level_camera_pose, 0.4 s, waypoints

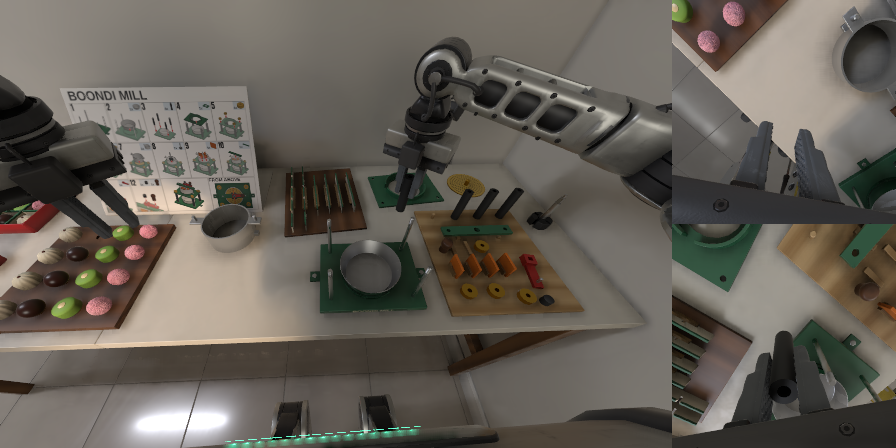R 144 299 356, 0 100 1, 80 0 -59, 19. L -307 234 206, 0 100 0, 79 0 61, 22. Base. Camera 1296, 0 75 66, 100 0 0
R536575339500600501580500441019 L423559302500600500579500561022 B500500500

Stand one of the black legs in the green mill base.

R501562324500600500579500439000
